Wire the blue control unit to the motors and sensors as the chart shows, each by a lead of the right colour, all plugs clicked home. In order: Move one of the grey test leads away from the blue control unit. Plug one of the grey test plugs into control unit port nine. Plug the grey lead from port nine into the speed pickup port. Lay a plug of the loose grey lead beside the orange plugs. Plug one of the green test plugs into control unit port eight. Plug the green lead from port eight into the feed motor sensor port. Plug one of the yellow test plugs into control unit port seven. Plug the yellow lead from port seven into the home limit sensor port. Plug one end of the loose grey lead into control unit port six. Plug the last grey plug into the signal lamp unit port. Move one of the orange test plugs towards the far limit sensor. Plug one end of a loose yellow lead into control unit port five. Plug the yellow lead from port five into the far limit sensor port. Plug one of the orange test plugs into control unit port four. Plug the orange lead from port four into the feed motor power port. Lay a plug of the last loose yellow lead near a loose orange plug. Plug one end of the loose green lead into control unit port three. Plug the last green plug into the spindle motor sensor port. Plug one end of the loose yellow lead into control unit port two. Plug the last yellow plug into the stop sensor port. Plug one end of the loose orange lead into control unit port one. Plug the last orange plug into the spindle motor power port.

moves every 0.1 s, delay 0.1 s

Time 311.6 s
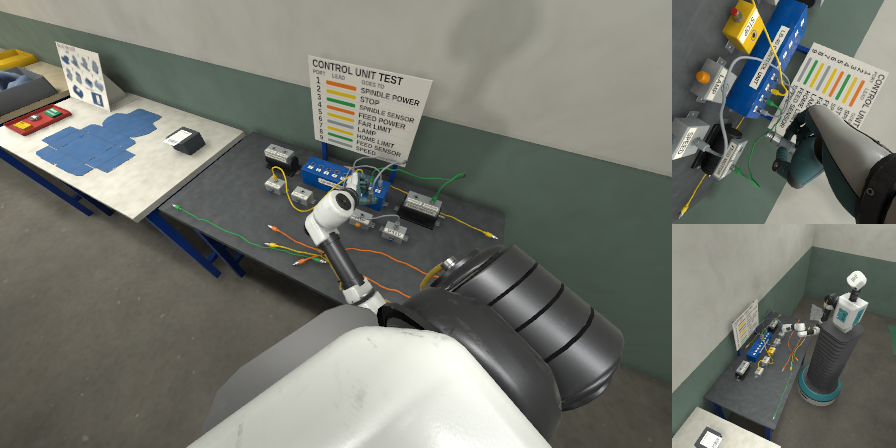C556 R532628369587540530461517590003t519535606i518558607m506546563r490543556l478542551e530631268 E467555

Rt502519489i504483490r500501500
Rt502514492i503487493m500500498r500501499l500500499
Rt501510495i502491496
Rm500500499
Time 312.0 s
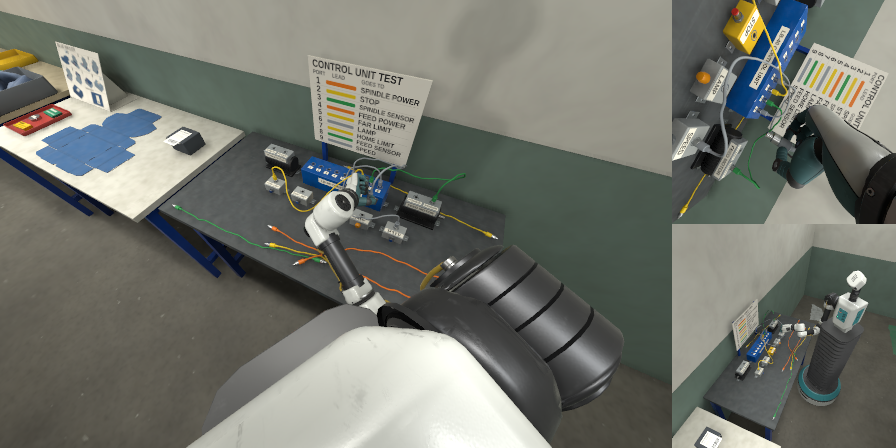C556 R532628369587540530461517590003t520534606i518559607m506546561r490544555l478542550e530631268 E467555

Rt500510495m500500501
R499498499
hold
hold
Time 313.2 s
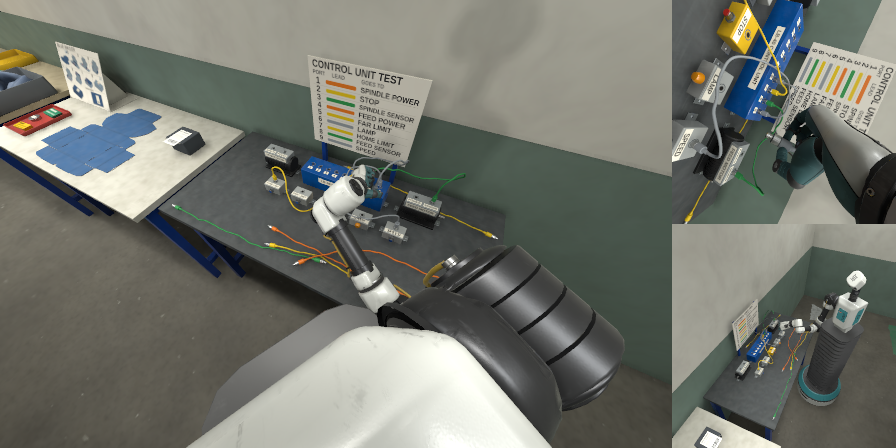C556 R535626372582549528458519589004t519534606i519559607m506546562r490544556l478542551e535631275 E467555

R499498499
hold
R499500500
R493507499503498500500
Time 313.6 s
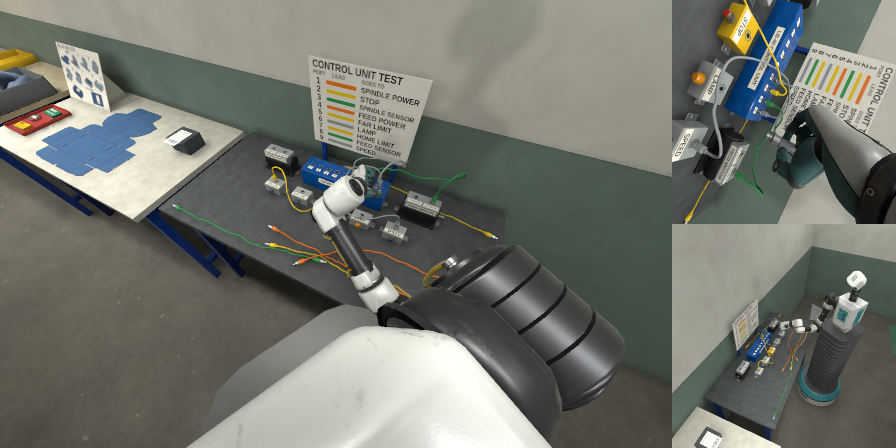C556 R535626372582549528458519589004t519534606i519559607m506546562r490544556l478542551e536631276 E467555

R485515497507497499500
R481520496509496498500
R486514497506497498500
R494505498503498499500
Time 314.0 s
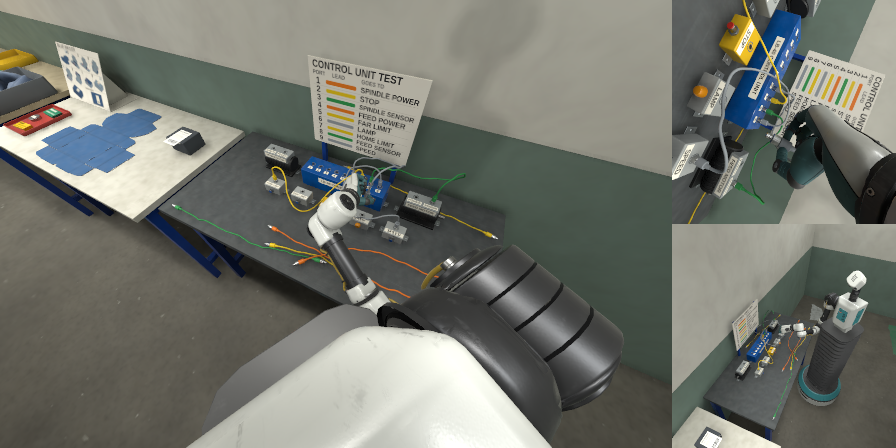C556 R529633372582545536455512588004t519534606i519559607m506546562r490544556l478542551e533631268 E467555

hold
hold
hold
hold
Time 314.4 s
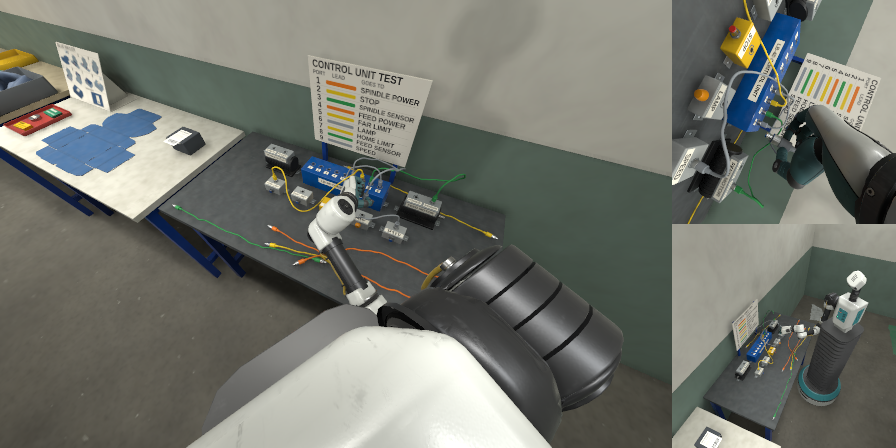C556 R529633372582544537454511588004t519534606i519559607m506546562r490544556l478542551e532632266 E467555

hold
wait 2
R500499500
R502499501 B501502500
R504499501 B501504500
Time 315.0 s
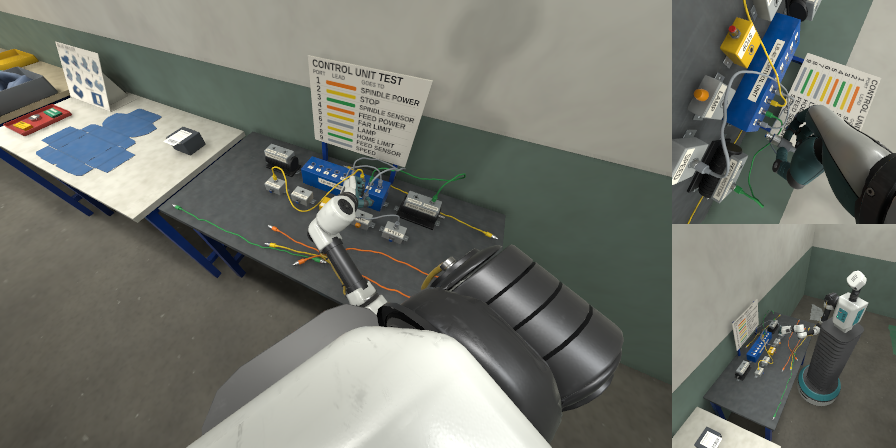C556 R529633372582544537454511588004t519534606i519559607m506546562r490544556l478542551e533632267 E467555

R504498501 B501506500
R505498501 B502507500
R508498502 B502509500
R509499503 B502511500
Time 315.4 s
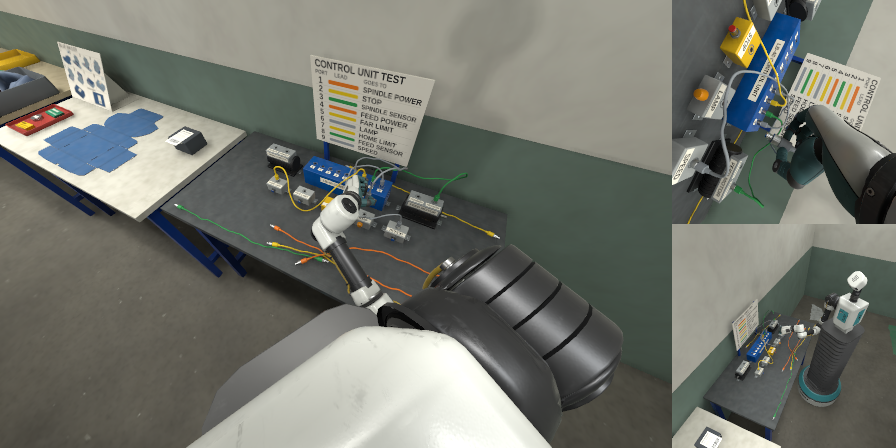C556 R532633373582544537454511588004t519534606i519559607m506546562r490544556l478542551e536632268 E467555

R510499504 B503512500
R511498503 B504512500
R513499504 B503513500
R514499505 B503515501
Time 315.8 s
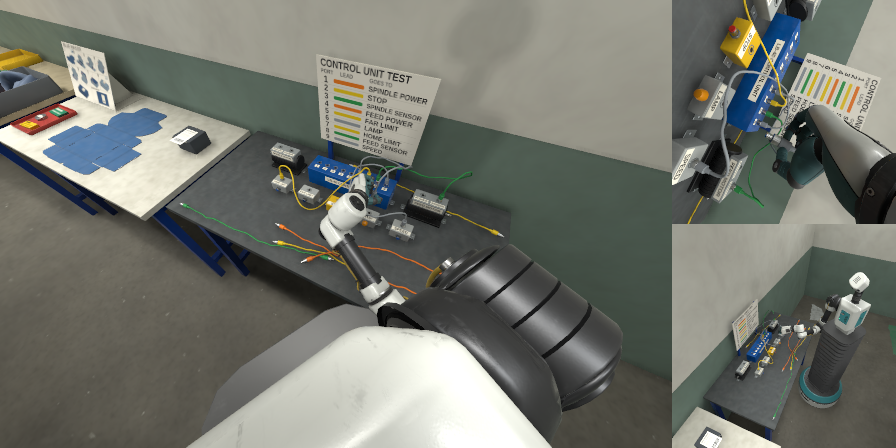C556 R536633374582544537454511588004t519534606i519559607m506546562r490544556l478542551e542631270 E467555

R514498505 B504515501
R513497504 B504516500
R515499505 B504516500
R515499505 B504516500
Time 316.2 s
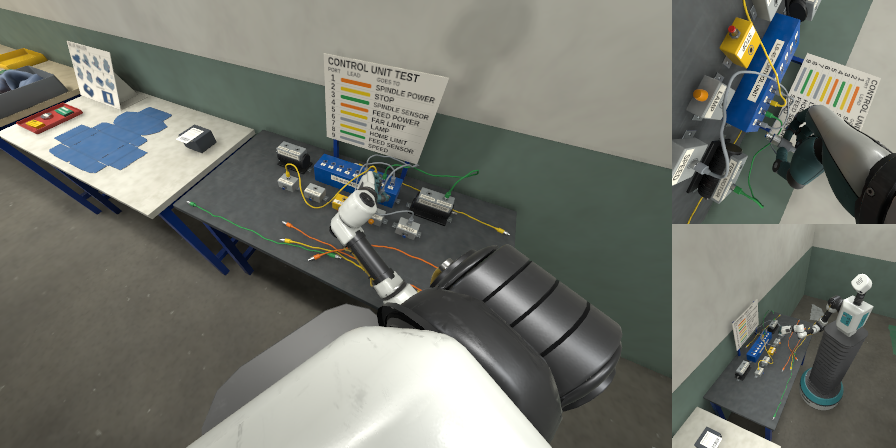C556 R543633377581544537454511588004t519534606i519559607m506546562r490544556l478542551e550630272 E467555

R515498505 B504516500
R515498506 B504516500
R514498504 B504515500
R514499504 B504515500
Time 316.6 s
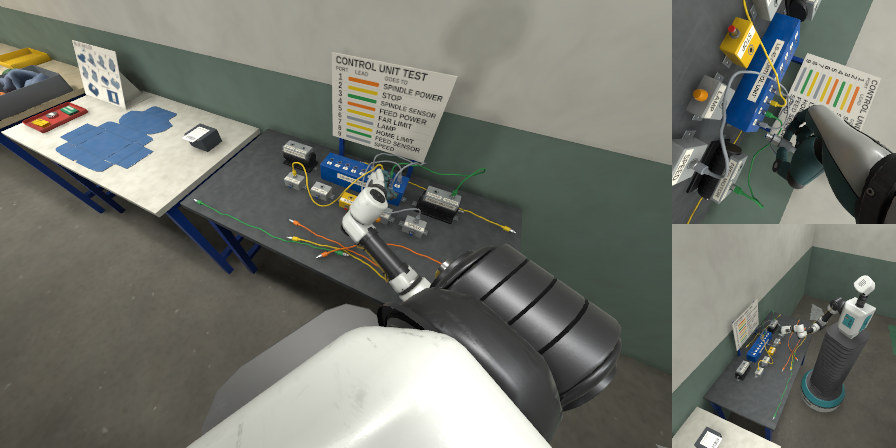C556 R550633379581544537454511588004t519534606i519559607m506546562r490544556l478542551e560627275 E467555

R513499505 B503515500
R512498504 B503514501
R511498503 B503512501
R510498503 B503511500
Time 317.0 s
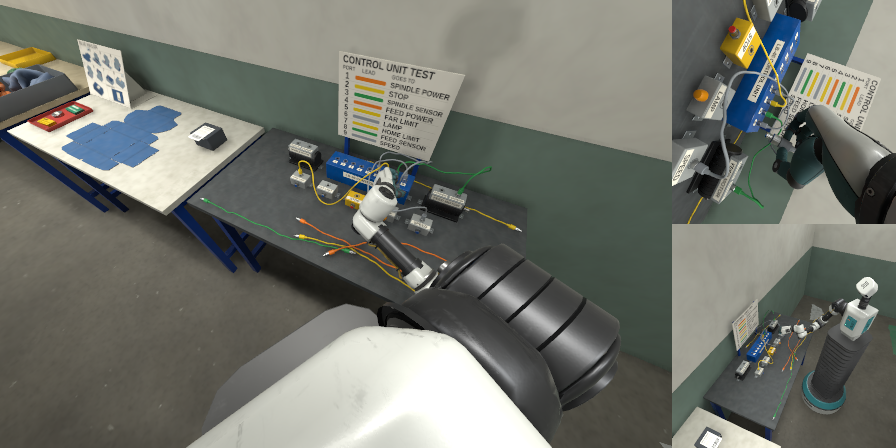C556 R556633381582544537454511588004t519534606i519559607m506546562r490544556l478542551e569623278 E467555

R509499504t500510495i502490494 B502510500
R508499503 B502509500
R505499501 B502507500
R504498501 B501505500
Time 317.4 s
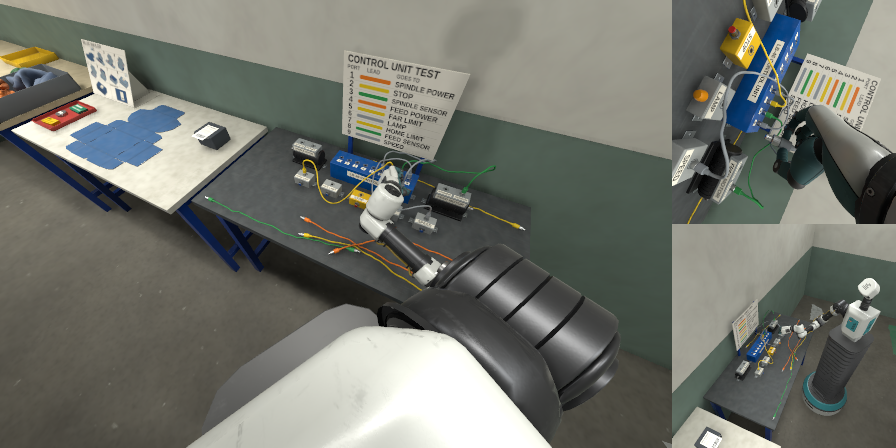C556 R559633382582544537454511588004t518534606i520558607m506546562r490544556l478542551e574621279 E467555

R502498501 B501503500
hold
R500499500
hold
